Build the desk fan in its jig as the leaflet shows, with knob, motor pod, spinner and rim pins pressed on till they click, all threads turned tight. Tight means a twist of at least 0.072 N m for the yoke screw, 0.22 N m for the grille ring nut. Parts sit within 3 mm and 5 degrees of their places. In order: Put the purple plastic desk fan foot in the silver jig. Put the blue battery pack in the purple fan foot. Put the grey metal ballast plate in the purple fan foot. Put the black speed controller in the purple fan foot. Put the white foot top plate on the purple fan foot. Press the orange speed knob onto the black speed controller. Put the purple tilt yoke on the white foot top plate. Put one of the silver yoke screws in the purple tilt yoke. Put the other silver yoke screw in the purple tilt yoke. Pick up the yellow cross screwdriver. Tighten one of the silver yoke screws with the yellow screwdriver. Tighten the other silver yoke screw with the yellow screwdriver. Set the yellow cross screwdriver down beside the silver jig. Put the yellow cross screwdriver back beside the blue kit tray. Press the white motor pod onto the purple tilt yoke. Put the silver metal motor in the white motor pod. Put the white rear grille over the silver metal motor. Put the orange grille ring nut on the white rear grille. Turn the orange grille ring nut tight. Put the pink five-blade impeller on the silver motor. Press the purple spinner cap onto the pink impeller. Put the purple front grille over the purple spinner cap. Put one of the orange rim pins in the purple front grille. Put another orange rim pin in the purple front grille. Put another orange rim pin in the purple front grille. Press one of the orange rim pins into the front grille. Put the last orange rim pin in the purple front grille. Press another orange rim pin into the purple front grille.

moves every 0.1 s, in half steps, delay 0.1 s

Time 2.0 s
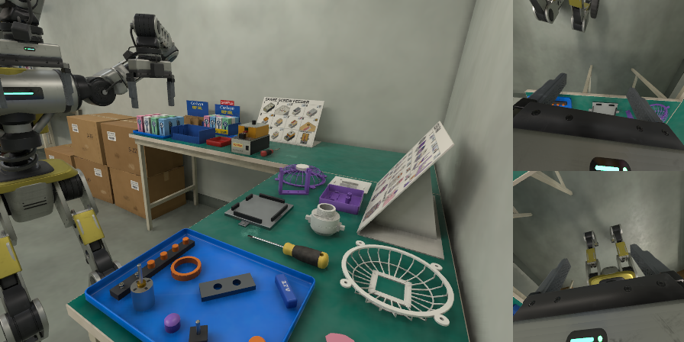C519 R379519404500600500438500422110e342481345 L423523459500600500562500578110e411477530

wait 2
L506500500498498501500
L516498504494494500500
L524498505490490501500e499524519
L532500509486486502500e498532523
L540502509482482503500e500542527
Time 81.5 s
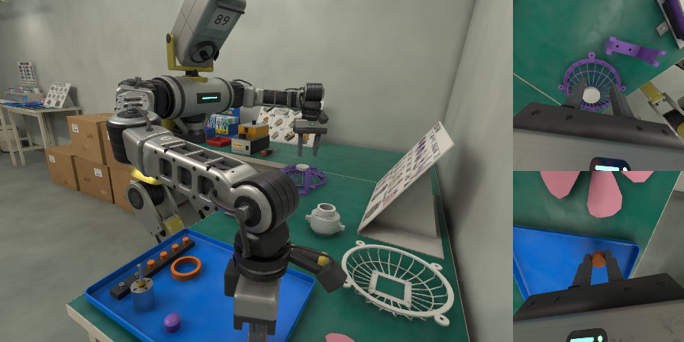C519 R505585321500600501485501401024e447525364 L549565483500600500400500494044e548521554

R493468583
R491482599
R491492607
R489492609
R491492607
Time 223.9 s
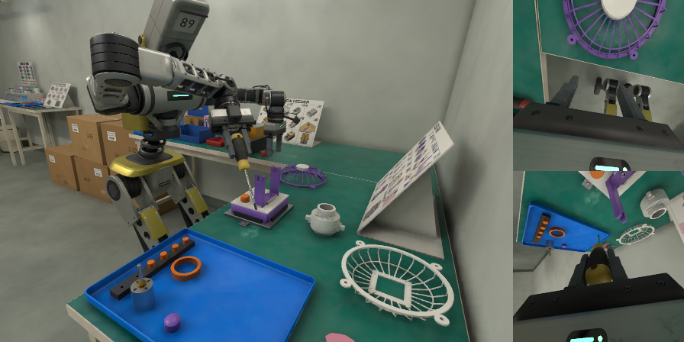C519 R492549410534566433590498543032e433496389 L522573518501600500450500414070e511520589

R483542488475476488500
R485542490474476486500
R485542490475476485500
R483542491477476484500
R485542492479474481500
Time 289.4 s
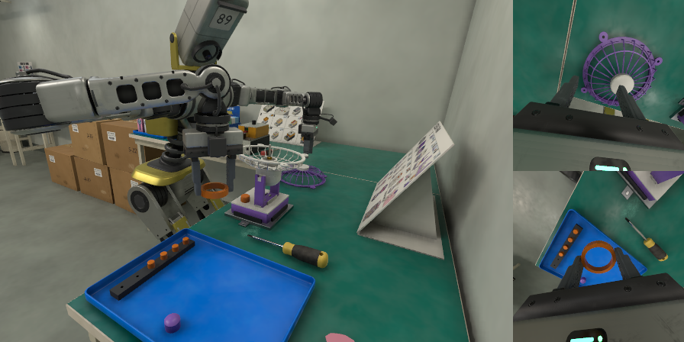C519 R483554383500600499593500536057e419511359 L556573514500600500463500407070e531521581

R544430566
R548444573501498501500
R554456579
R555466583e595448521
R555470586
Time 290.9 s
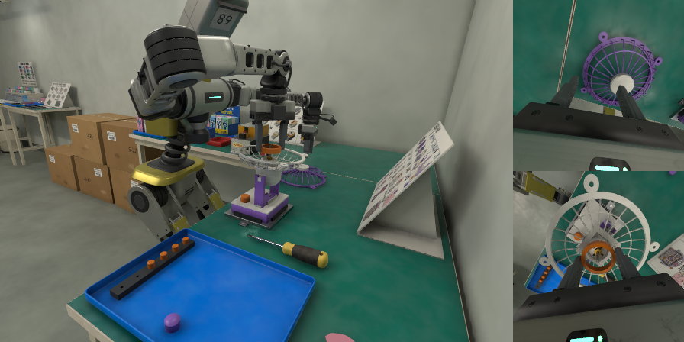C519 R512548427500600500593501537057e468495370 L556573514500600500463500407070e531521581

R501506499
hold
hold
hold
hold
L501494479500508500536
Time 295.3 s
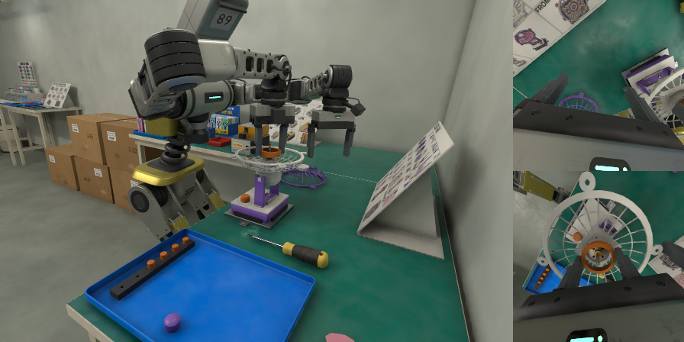C519 R512549427500600500593500537057e468495370 L558553440500600500403500474106e543511510

L517522574492510500464
L499528592487512499500
L485532598487512499500
L478532596489512500500
L476532595489512500500
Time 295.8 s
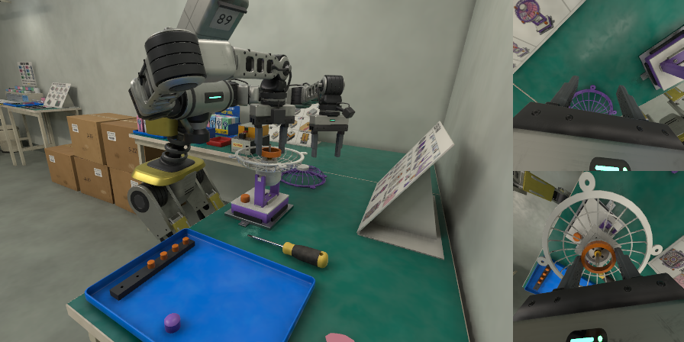C519 R512549427500600500593500537057e468495370 L558560463501599490401499484070e547518539

L476532598489512500500
L478532599489512500500
L478532596489512500500
L478530593490512499500
L479526583490510499500
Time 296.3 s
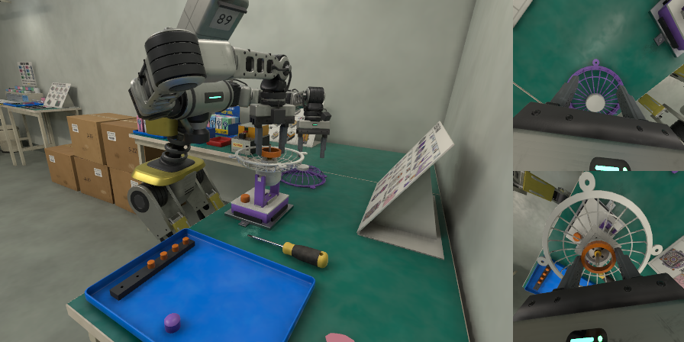C519 R512549427500600500593500537057e468495370 L552568489501598479400500495070e538524571

L485522569492508500500
L490516547494506500500
L494510525497504500500
L497504511
hold
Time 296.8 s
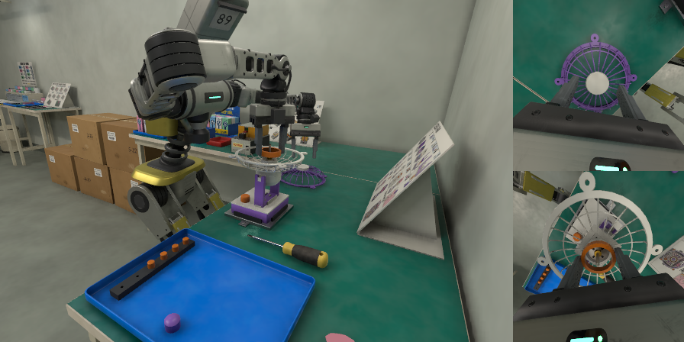C519 R512549427500600500593500537057e468495370 L550572500500597474400500500070e529524584

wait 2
R499502501
R497506500
R497510500
R499512499
R500512500
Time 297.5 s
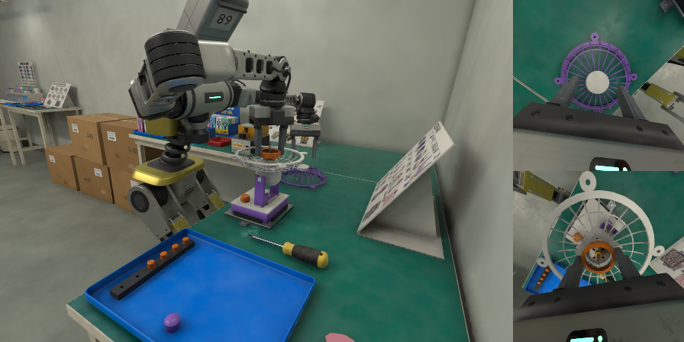C519 R512550427500600500593500537057e468496370 L550572500500597474400500500070e529524584

R500510500501502499500
R500510500
R499510499500500500500
R500510500
R500510500
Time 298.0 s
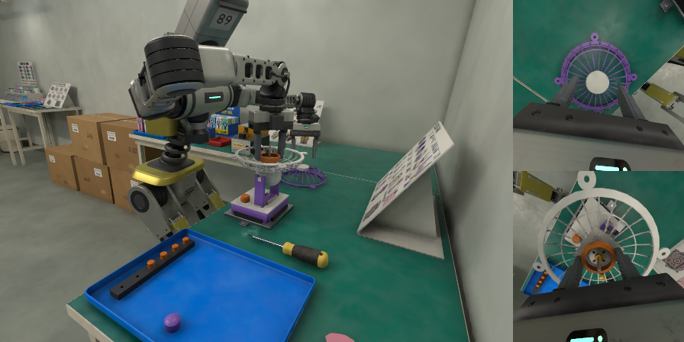C519 R512553427500600500593500537057e468497369 L550572500500597474400500500070e529524584

R500510500
R500510500
R500500500
hold
hold
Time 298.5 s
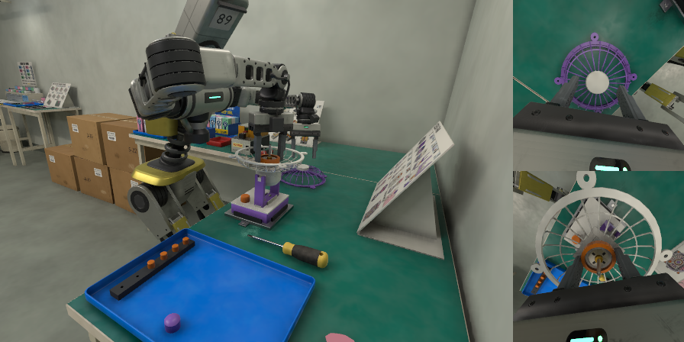C519 R512554427500600500593500537057e468498369 L550572500500597474400500500070e529524584

hold
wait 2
R500500500500542500500
R500500500500584500500
R500500500500602500500e497486503
R500500500500604500500
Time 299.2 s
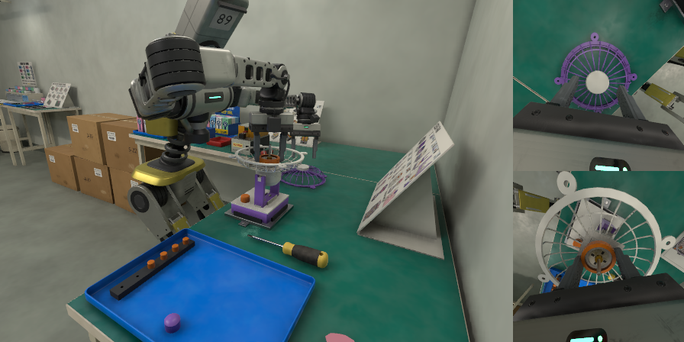C519 R512554427500600500600500498057e468496370 L550572500500597474400500500070e529524584

R500500500500604500500
R500500500500602500500e497484503
R499500499500602500500
R499500499500604500500
R497500500500604500500e496484504
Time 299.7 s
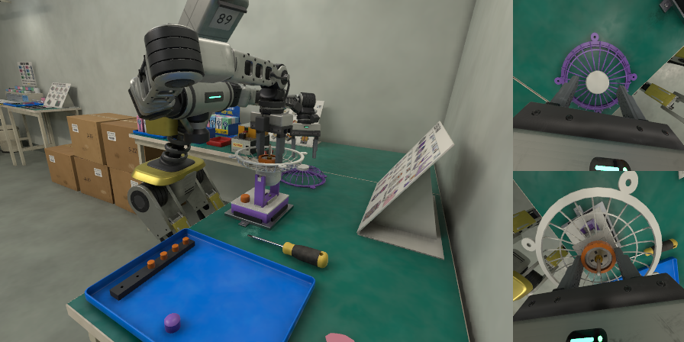C519 R512554427500600500557500418057e467493370 L550572500500597474400500500070e529524584

R499500501500602500500
R499500501501602501500
R500500500501604501500e497484506
R499500501500604500500
R499500501500604500500
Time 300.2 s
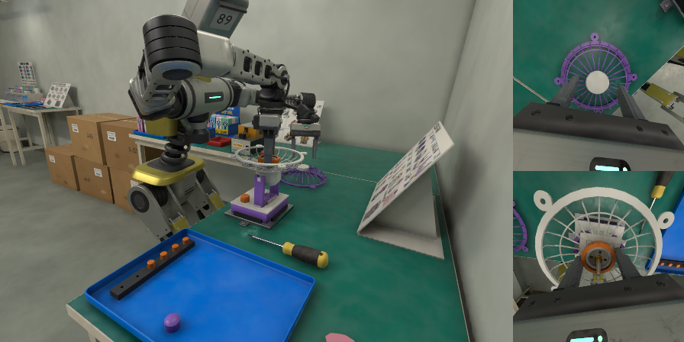C519 R512554427500600500466500406057e467488372 L550572500500597474400500500070e529524584

R499500501501602501500e496480507
R500500500500602500500
R500500500500604500500
R501500501500604500500
R501500501500604500500e497480508
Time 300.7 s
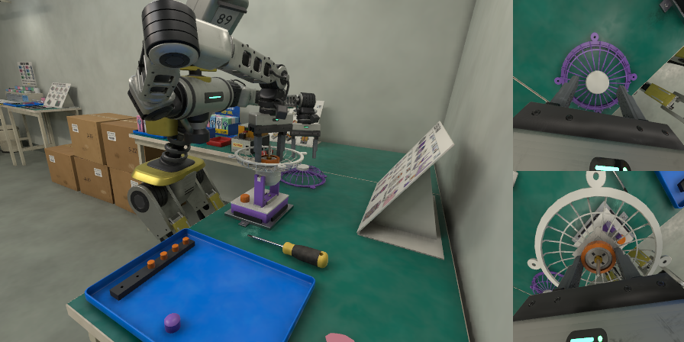C519 R512554427500600500404500473057e466484374 L550572500500597474400500500070e529524584

R501500501500596500500
R501500501500560500500
R501500501501522499500
hold
R501500501500500500500
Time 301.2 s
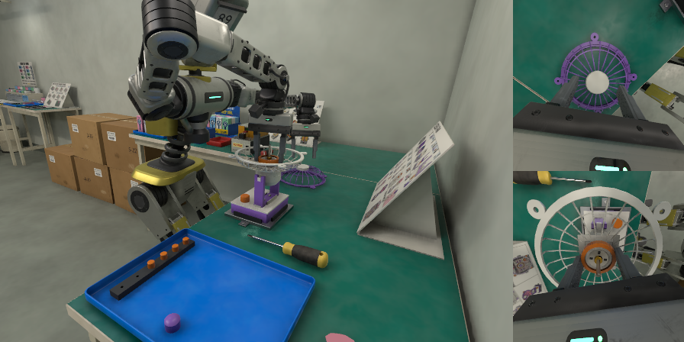C519 R512554427500600500404500528057e465481375 L550572500500597474400500500070e529524584

hold
R501500501500500500510
hold
hold
hold
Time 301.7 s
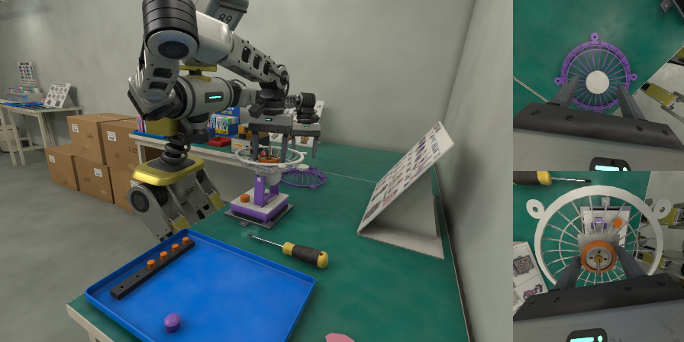C519 R512554427500600500404500529067e466481375 L550572500500597474400500500070e529524584

R500500500500492500500
R500500500500454500500
R500500500500414500500e500514492
R499500499500394500500
R500500500500390500500
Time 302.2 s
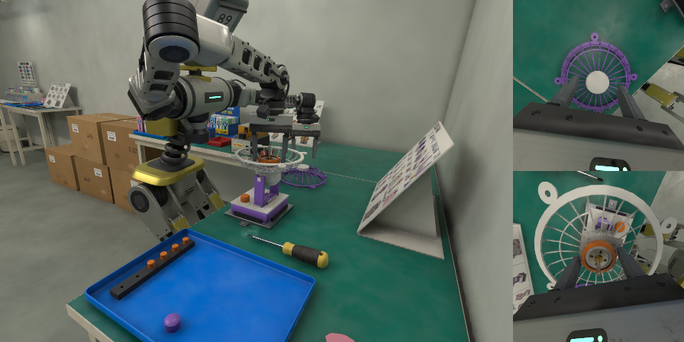C519 R512554427500600500401500487067e466484373 L550572500500597474400500500070e529524584

R500500500500390500500e503518492
R500500500500390500500
R500500500500390500500
R500502500500390500500e503516494
R500500500500390500500
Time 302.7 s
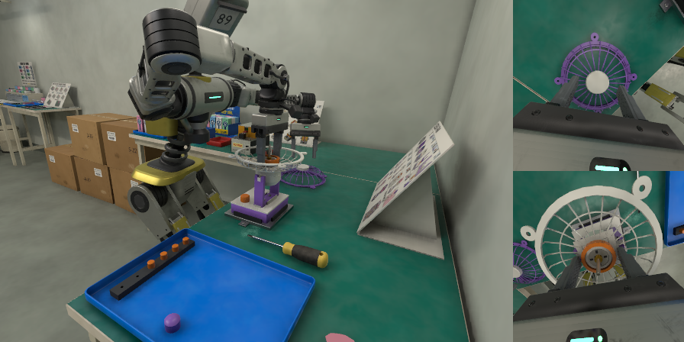C519 R512554427500600500459500409067e467489371 L550572500500597474400500500070e529524584

R500500500500390500500
R500500500500392500500e501512496
R500500500500392500500
R500500500500390500500
R500502500500390500500
